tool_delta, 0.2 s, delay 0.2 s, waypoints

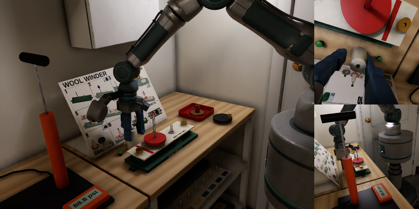R -131 465 855, -6 100 -7, -65 -9 -75, 52. Base. Camera 517, -2 37 93, 100 6 0

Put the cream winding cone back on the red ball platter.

R500500500500500500472 B501500500
